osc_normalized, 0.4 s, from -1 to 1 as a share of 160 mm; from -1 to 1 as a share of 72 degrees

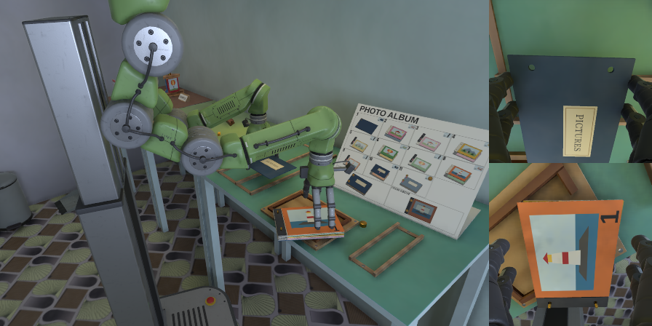R 452 -223 73, 0 0 -100, -24 -97 0, 126, tips 18 -74 147, 18 74 147, -18 74 146, -18 -74 147. L 402 140 70, 0 0 -100, 94 33 0, 120, tips 18 68 147, 18 -68 147, -18 -68 147, -18 68 147. Base. Camera 68 -895 611, 23 86 -46, 96 -28 -5

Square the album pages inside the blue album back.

[-0.023, 0.001, -0.068, 0.000, 0.001, -0.007, -1.00, 0.000, 0.000, 0.000, 0.000, 0.000, 0.000, 0.000, 0.000, 0.000, 0.000, 0.000, 0.000, 0.000, 0.000, 0.000, 0.000, 0.000, 0.000, -0.66, 0.000, 0.000, 0.000, 0.000, 0.000, 0.000, 0.000, 0.000, 0.000, 0.000, 0.000, 0.000, 0.000, 0.000, 0.000]
